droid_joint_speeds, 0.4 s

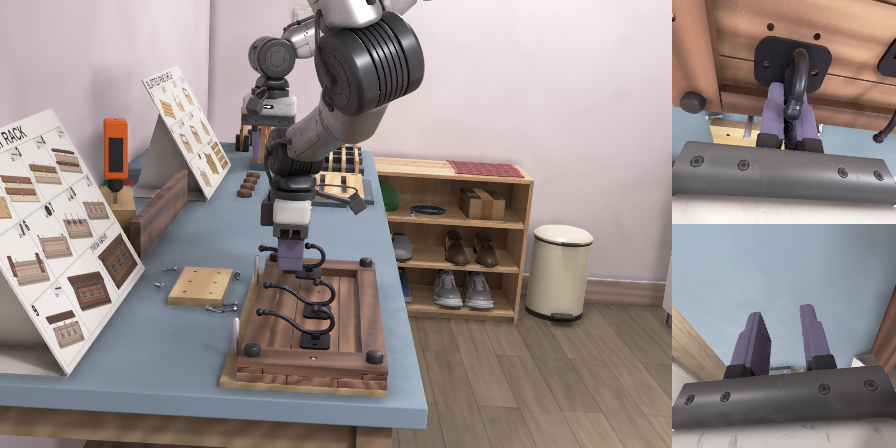R joints -60 24 -6 127 7 -64 111, 20 -290 179, 0 0 -100, 100 0 0, 31. L joints -30 12 -61 91 -23 -67 69, -44 14 63, 0 0 -100, 0 100 0, 6. Torso joints 762. Base. Camera -96 1296 462, -1 -97 -25, -100 0 6

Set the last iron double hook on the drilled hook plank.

[0.00, 0.00, 0.00, 0.00, 0.00, 0.00, 0.00, 0.68, -0.02, -0.03, -0.01, -0.13, -0.05, 0.10, 0.06, 1.00, 0.000, 0.000, 0.000, 0.000]
